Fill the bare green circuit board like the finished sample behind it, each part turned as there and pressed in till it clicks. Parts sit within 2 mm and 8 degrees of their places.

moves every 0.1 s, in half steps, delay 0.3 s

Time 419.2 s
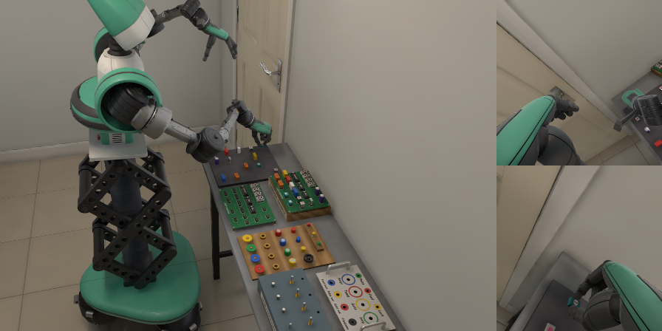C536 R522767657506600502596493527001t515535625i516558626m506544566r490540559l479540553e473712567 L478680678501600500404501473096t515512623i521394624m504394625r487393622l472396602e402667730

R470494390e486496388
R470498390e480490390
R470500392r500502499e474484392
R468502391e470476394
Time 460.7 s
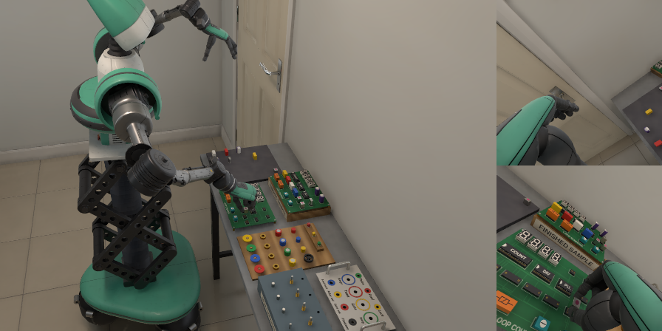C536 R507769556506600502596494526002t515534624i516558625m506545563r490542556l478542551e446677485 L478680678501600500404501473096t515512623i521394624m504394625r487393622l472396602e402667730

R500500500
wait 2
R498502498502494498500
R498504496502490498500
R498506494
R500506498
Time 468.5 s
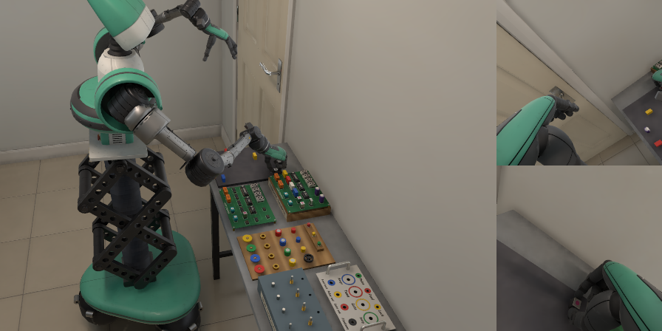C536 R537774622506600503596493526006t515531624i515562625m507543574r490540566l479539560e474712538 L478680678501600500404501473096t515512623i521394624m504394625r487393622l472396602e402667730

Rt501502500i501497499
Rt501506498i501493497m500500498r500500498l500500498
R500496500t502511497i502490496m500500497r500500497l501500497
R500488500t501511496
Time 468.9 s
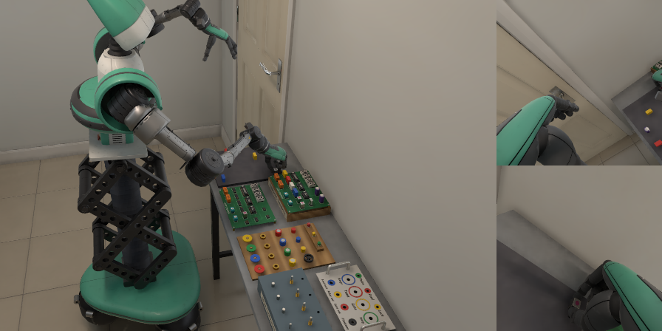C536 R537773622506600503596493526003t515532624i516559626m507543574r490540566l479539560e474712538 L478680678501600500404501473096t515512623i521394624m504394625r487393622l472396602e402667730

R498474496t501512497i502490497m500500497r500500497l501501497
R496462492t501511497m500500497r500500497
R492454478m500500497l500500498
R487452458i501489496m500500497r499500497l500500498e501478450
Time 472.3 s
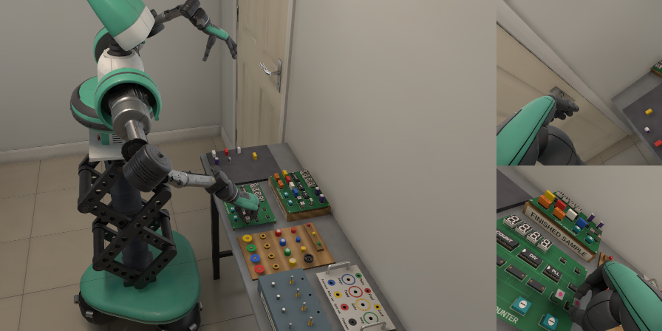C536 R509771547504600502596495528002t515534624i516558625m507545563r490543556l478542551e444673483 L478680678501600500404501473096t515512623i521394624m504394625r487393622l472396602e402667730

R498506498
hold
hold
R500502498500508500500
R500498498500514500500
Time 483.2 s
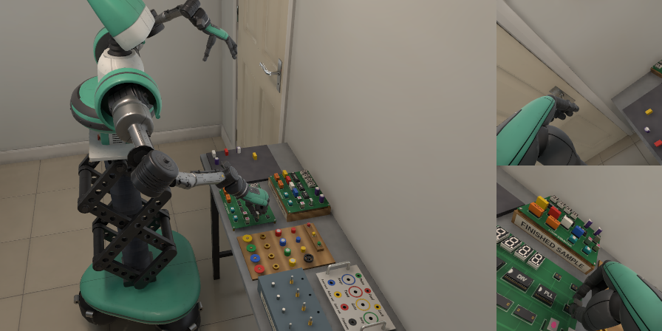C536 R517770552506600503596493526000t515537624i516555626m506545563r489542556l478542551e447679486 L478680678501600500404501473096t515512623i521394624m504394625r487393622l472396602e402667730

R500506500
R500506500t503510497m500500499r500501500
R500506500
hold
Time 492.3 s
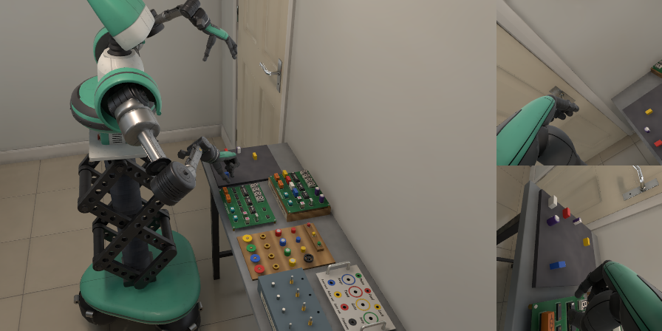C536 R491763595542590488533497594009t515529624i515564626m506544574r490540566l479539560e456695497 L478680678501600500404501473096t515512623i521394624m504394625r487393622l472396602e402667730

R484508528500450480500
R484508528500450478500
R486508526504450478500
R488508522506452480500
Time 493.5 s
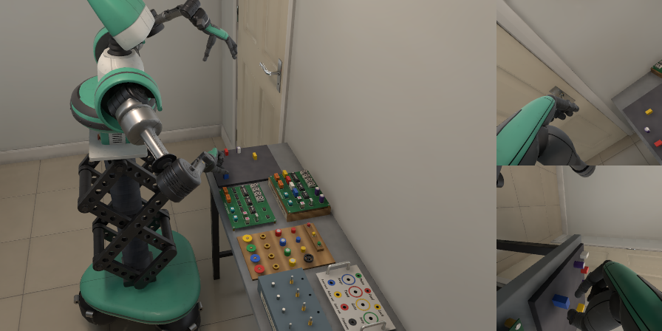C536 R484767610564567537450500587009t515529624i515564626m506544574r490540566l479539560e460694498 L478680678501600500404501473096t515512623i521394624m504394625r487393622l472396602e402667730

R500520496502500502500
R498526498
R498526498
R500518500
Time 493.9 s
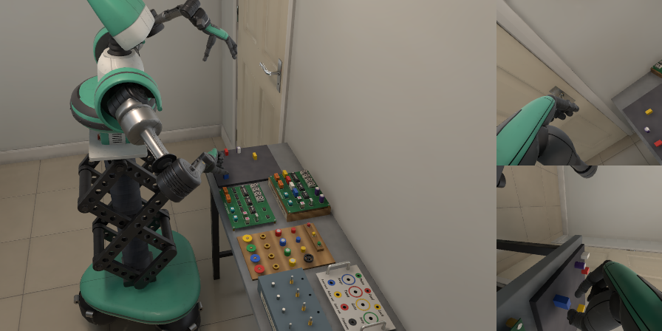C536 R484768610565567537450501586009t515529624i515564626m506544574r490540566l479539560e460694498 L478680678501600500404501473096t515512623i521394624m504394625r487393622l472396602e402667730

R500512500
hold
hold
hold
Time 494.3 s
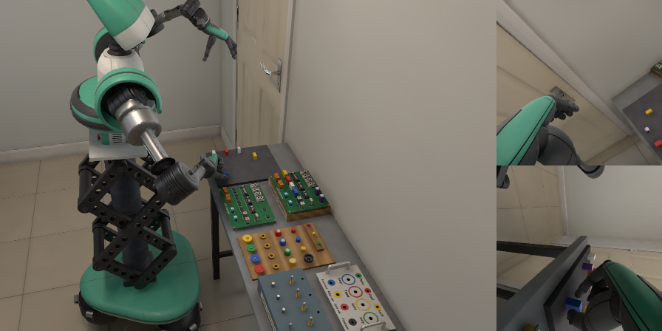C536 R484773610564567538450500586009t515529624i515564626m506544574r490540566l479539560e458697499 L478680678501600500404501473096t515512623i521394624m504394625r487393622l472396602e402667730

Rt500506500i501494500
hold
Ri501494500
Rt500505500i500494500
Rt500503499i500496499
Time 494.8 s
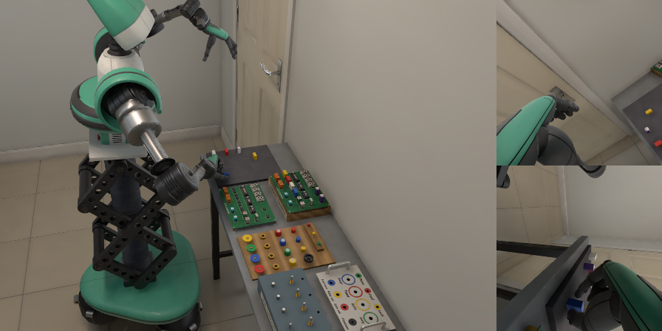C536 R484773610564567538450499586008t515530624i515563626m506544574r490540566l479539560e458698499 L478680678501600500404501473096t515512623i521394624m504394625r487393622l472396602e402667730

Rt501507498i501492497m500500498r500500498l500500498
Rt501511496i502489495m500500497r500500497l501500497
Rm500500497
Rt501513496i502489496m500500497r500500497l501501497
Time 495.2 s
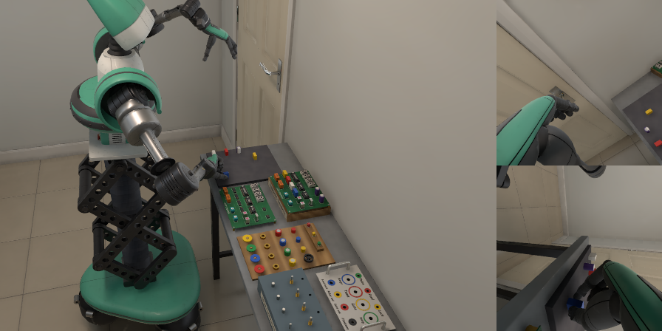C536 R484773610564567538450499586001t515534625i516558626m506544574r490540566l479539560e458698499 L478680678501600500404501473096t515512623i521394624m504394625r487393622l472396602e402667730

Rm500500497r500500497
Rt502512496m500500497l500500498
Rm500500497r500500497l500500498
hold
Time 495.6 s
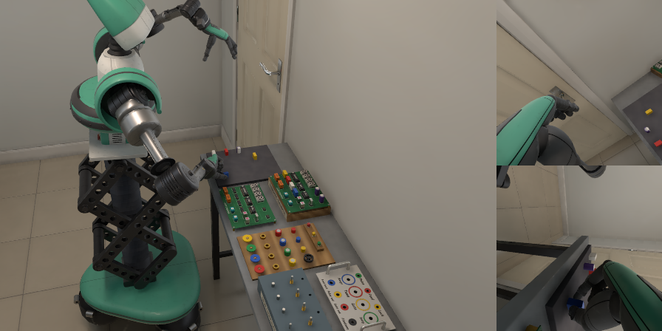C536 R484773610564567538450500586000t515535624i516557625m506544571r490540563l479539557e458698499 L478680678501600500404501473096t515512623i521394624m504394625r487393622l472396602e402667730

R500498500i502488496m500500497r500501497l500501498
R500494500
R500488500
R500484500m500500497r499501498l500501498
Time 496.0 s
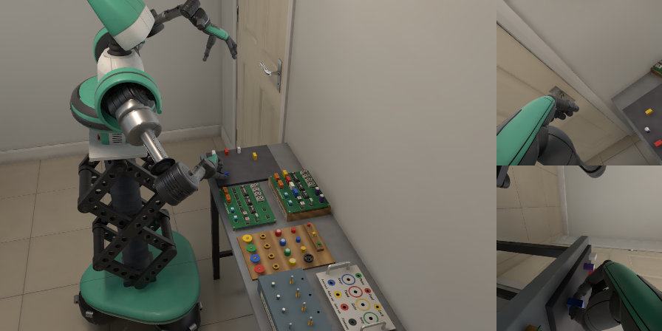C536 R484773610564567538450500586000t515536624i516557625m507544568r490540559l479540554e458698499 L478680678501600500404501473096t515512623i521394624m504394625r487393622l472396602e402667730

R500482500
R502484496498502502500
R502486492498504504500
R506486488496512508500
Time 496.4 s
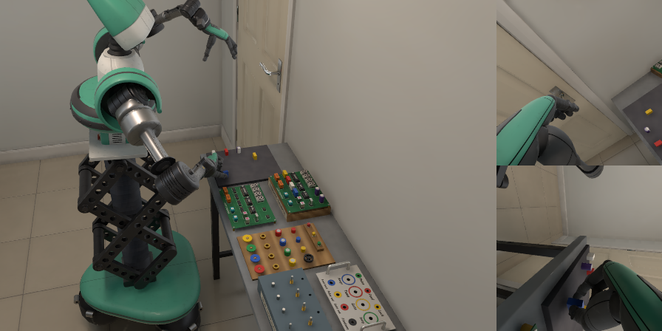C536 R484771610564567538450499586000t515536624i516557625m507544565r490541557l479541552e459697499 L478680678501600500404501473096t515512623i521394624m504394625r487393622l472396602e402667730

R508488482494518514500
R512488476490528522500
R516488470488536528500
R516490470489540534500
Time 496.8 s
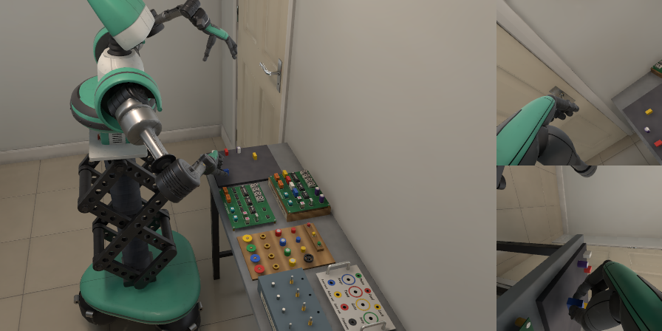C536 R485768608563569534453499588000t515536624i516557625m507544563r490542556l478542551e459694498 L478680678501600500404501473096t515512623i521394624m504394625r487393622l472396602e402667730

R518492468491542534500
R521492466493542536500
R521492464495542536500
R521494464499542534500
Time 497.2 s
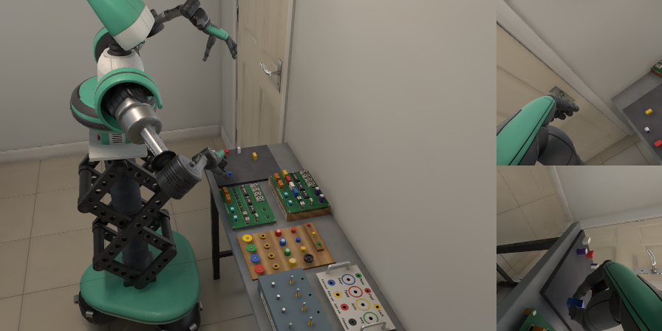C536 R487767602555582515474499597000t515536624i516557625m507544563r490542556l478542551e461689497 L478680678501600500404501473096t515512623i521394624m504394625r487393622l472396602e402667730

R523496464501542534500
R523496462505542534500
R523496462507542534500
R523498460509540534500
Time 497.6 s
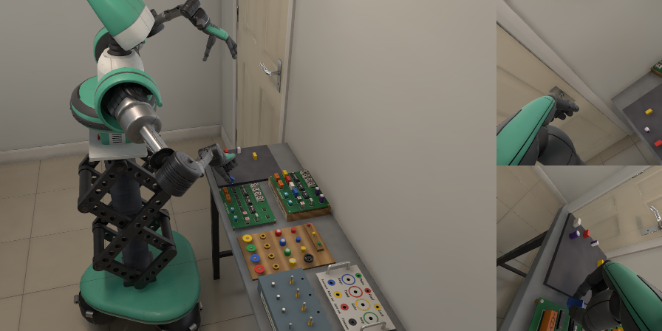C536 R491766595535594499504499600000t515536624i516557625m507544563r490542556l478542551e460686495 L478680678501600500404501473096t515512623i521394624m504394625r487393622l472396602e402667730

R521498460513540534500
R521498458516542532500
R521500458518542530500
R521500458520540528500
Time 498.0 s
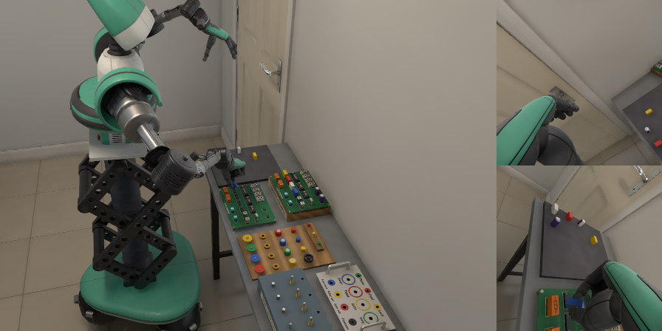C536 R494766587510599497533499595000t515536624i516557625m507544563r490542556l478542551e458682492 L478680678501600500404501473096t515512623i521394624m504394625r487393622l472396602e402667730

R519500458522540528500
R519502456524540526500
R517504456526540526500
R515504458528538522500
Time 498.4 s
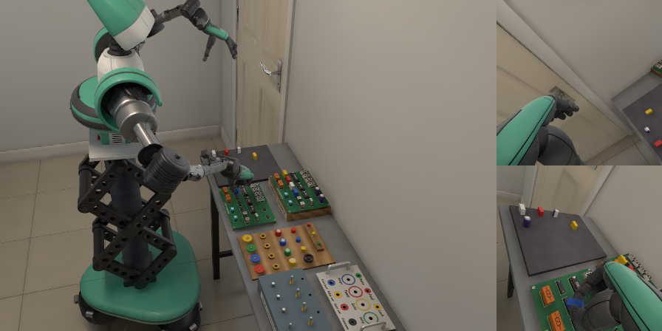C536 R498765579489599510559498581000t515536624i516557625m507544563r490542556l478542551e454679489 L478680678501600500404501473096t515512623i521394624m504394625r487393622l472396602e402667730

R515504460528538520500
R513504466526534516500
R510504474522528512500
R506504480520524510500
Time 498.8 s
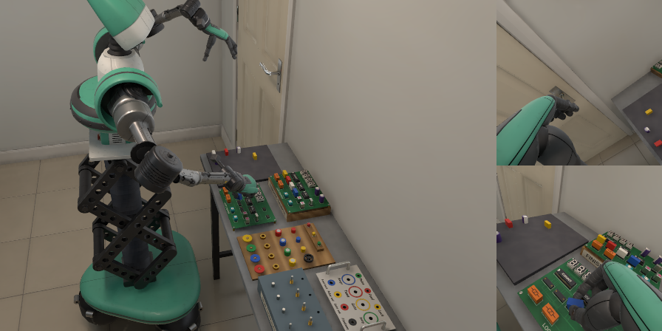C536 R500766571477592532579498561000t515536624i516557625m507544563r490542556l478542551e449676486 L478680678501600500404501473096t515512623i521394624m504394625r487393622l472396602e402667730

R506504482518522508500
R504504488514516506500
R502502494510510502500e488510498
R502502496508508502500
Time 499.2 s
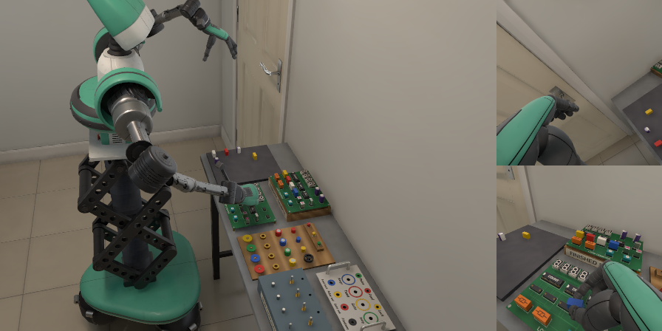C536 R503766566478583551590498543000t515536624i516557625m507544563r490542556l478542551e446675485 L478680678501600500404501473096t515512623i521394624m504394625r487393622l472396602e402667730

R500504494508508502500t503511497m500501499r500501499
R502502494508508502500
R500502492506508502500
R502502492506508502500
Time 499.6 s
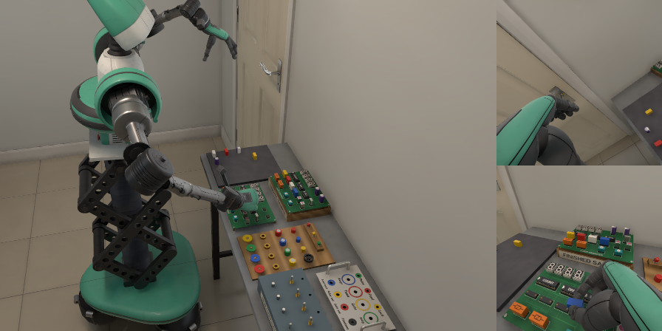C536 R504767564480579558594498535000t515536624i516557625m507544563r490542556l478542551e444677484 L478680678501600500404501473096t515512623i521394624m504394625r487393622l472396602e402667730

R500506492506508502500
hold
hold
hold
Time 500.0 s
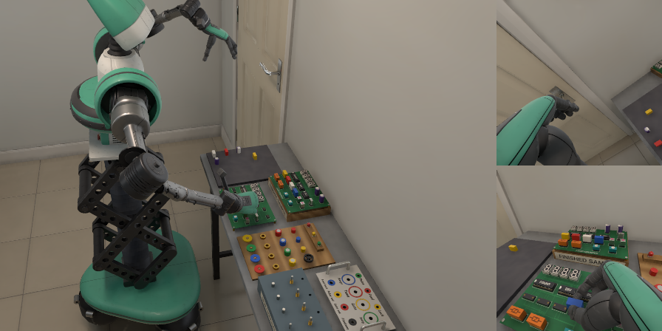C536 R504768563482575563595498530001t516535624i516557625m507545562r490543556l478542551e440680483 L478680678501600500404501473096t515512623i521394624m504394625r487393622l472396602e402667730

R500506500498502502500
R500512500496502504500e502506502
R502512498e500510502
R500510498e496512502
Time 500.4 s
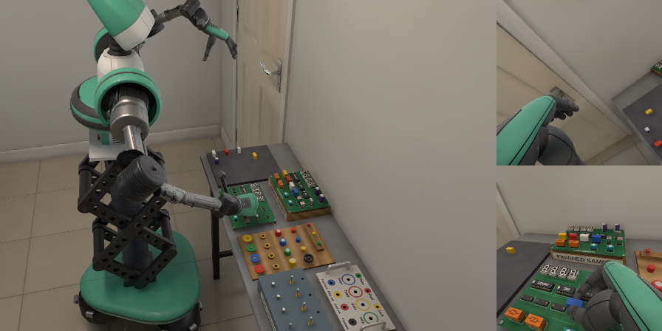C536 R504768563483574565596498528001t516535624i516557625m507545562r490543556l478542551e439681483 L478680678501600500404501473096t515512623i521394624m504394625r487393622l472396602e402667730

R500506500e496510502
R500504500e496510502
hold
hold
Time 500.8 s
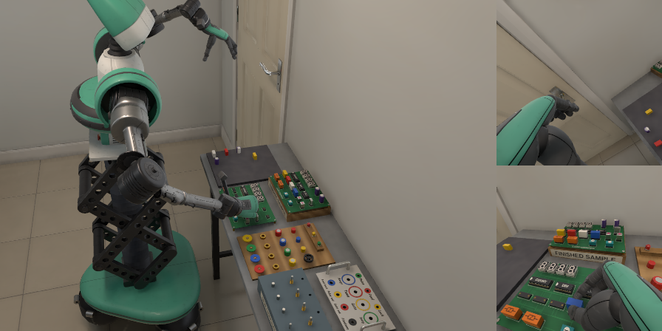C536 R504771562482575564596500527001t516535624i516557625m507545562r490543556l478542551e439683483 L478680678501600500404501473096t515512623i521394624m504394625r487393622l472396602e402667730

hold
hold
Rt500506498i500495498
Rt500501500i500501500
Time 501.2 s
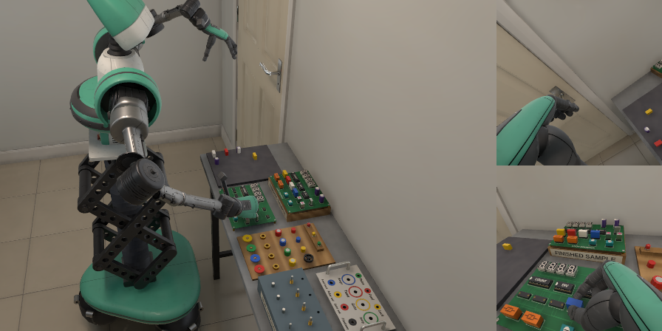C536 R504771562482575564596500527001t516535624i517557625m507545562r490543556l478542551e438684484 L478680678501600500404501473096t515512623i521394624m504394625r487393622l472396602e402667730

Rt500499500
Rt500498500i500501500
Rt500498500i500502500
Rt500497500i500503500
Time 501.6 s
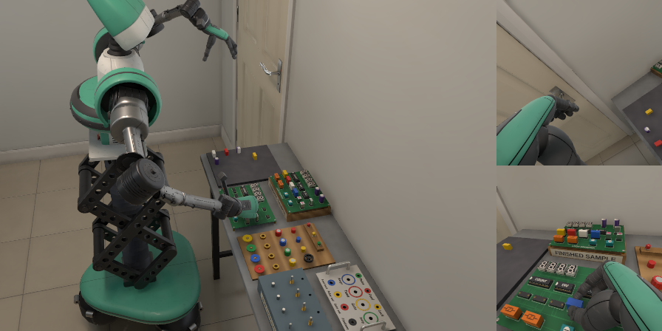C536 R504771562482575564596500527002t516534625i516558625m507545562r490543556l478542551e438684484 L478680678501600500404501473096t515512623i521394624m504394625r487393622l472396602e402667730

Rt500497500i499505500m500499504r500500503l500499503
Rr500499504
Rt499499500m500499508r500498507l501498506
Rm500500505r500499504
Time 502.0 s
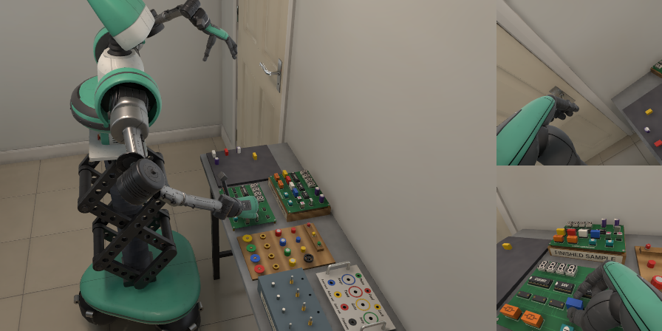C536 R504771562482575564596500527006t516531625i516560625m507545562r490543556l478542551e438684484 L478680678501600500404501473096t515512623i521394624m504394625r487393622l472396602e402667730

Rr500500504l500500503
Rm500500502r500500502l500500502e490510500
Rm499500502r500500502l500500502e482518500
R498500500r500500502l501499502e478524502
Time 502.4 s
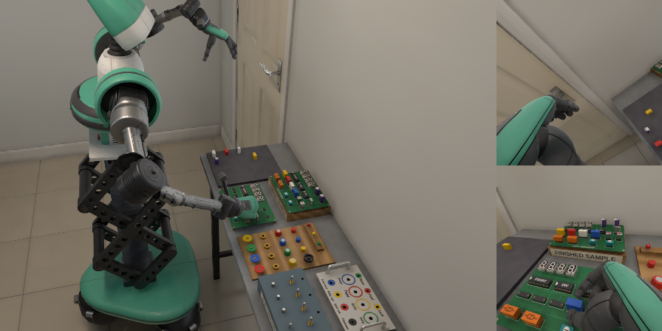C536 R504771562482575564596500527009t515529625i515564625m507544570r490541562l479539557e438684484 L478680678501600500404501473096t515512623i521394624m504394625r487393622l472396602e402667730

Rm500500502r500500502e478522502
Rm500500502e474526504
Rm500500502r500499501e470532506
Re466538507
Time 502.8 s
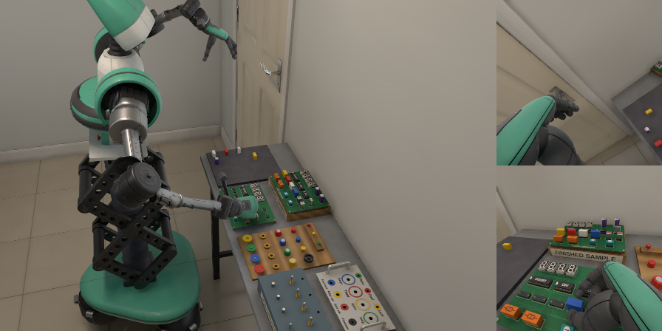C536 R504771562482575564596500527009t515529625i515564625m506544572r490541565l479539559e435687484 L478680678501600500404501473096t515512623i521394624m504394625r487393622l472396602e402667730

Rm500500501e462542511
Re458550517
Re454556525
R498500500e454558529
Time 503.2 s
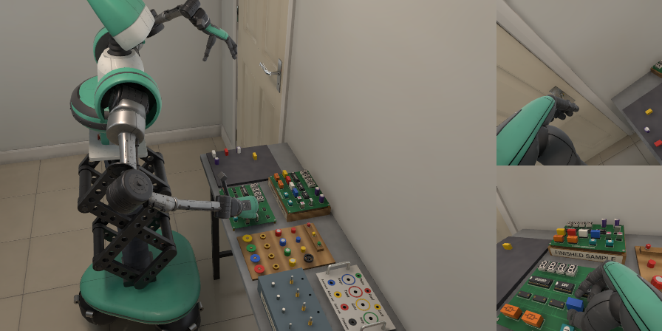C536 R504771562482575564596500527009t515529625i515564625m506544574r490540566l479539559e429693485 L478680678501600500404501473096t515512623i521394624m504394625r487393622l472396602e402667730

R500492500e470534520
R500486500e488506504
R500476500e500486492
R500474500e502482488
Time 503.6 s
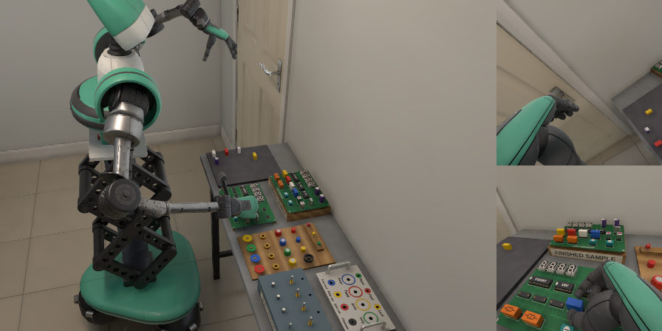C536 R504771562482575564596500527009t515529625i515564625m506543574r490540566l479539559e420704489 L478680678501600500404501473096t515512623i521394624m504394625r487393622l472396602e402667730

R500480500498500500500e502486490
R500488502496500500500e504488492
R500492502492500498500e510480490
R502490502486500494500
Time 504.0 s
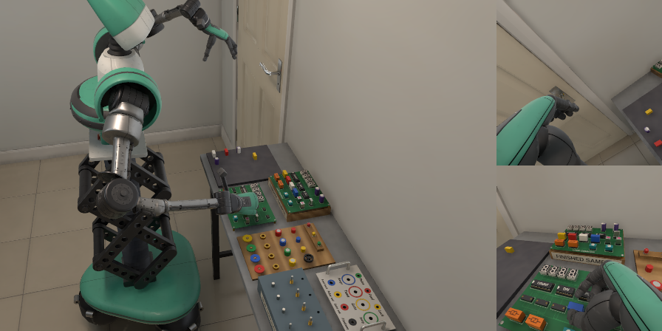C536 R504766562482575563596500527009t515529625i515564625m506543574r490540566l479539559e419703489 L478680678501600500404501473096t515512623i521394624m504394625r487393622l472396602e402667730

R504490504476500492500
R504488508470498490500
R508488510468498490500
R510492512468500488500
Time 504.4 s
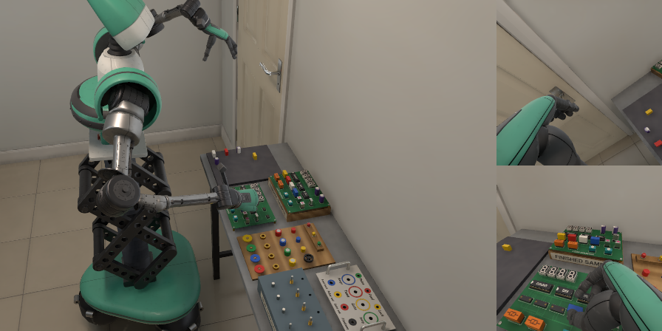C536 R504765563484580558596499527009t515529625i515564625m506543574r490540566l479539559e421699486 L478680678501600500404501473096t515512623i521394624m504394625r487393622l472396602e402667730

R512498510466502487500
R510502510466500487500
R508504510466500487500
R506506508468500488500
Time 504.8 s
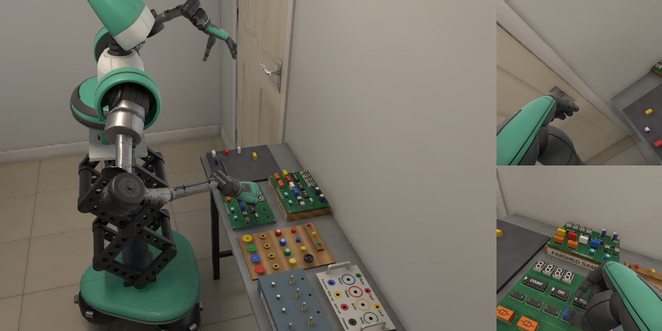C536 R506763564491592539596498528009t515529625i515564625m506543574r490540566l479539559e424697485 L478680678501600500404501473096t515512623i521394624m504394625r487393622l472396602e402667730

R504506506472500490500
R502506504478500492500
R500504504484500494500
R498504502
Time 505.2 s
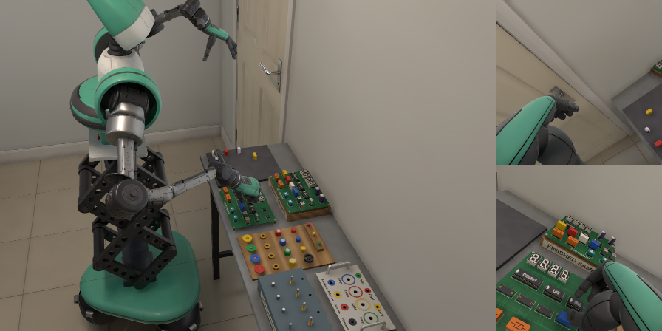C536 R508765565499599517596496528009t515529625i515564625m506543574r490540566l479539559e425705490 L478680678501600500404501473096t515512623i521394624m504394625r487393622l472396602e402667730

hold
hold
R500500500498500500500
hold
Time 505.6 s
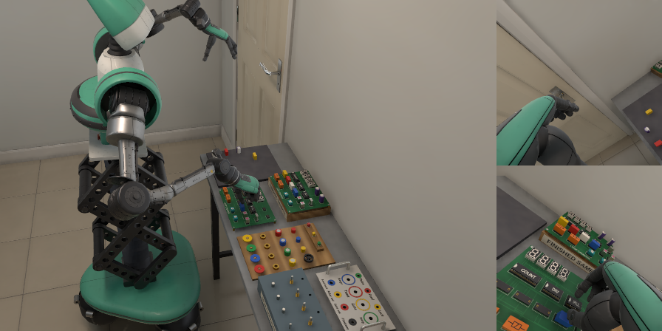C536 R508766565503600508596495528009t515529625i515564625m506543574r490540566l479539559e425709493 L478680678501600500404501473096t515512623i521394624m504394625r487393622l472396602e402667730

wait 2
R500502500
R500506500
R500514498
R498520498
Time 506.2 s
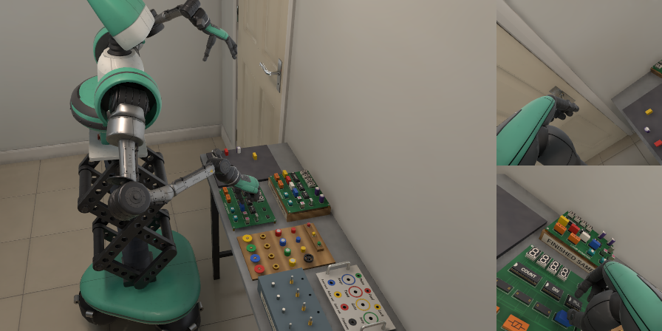C536 R508766565503600507596495528009t515529625i515564625m506543574r490540566l479539559e425709493 L478680678501600500404501473096t515512623i521394624m504394625r487393622l472396602e402667730

R498526496
R498532496
R498534496
R498536496
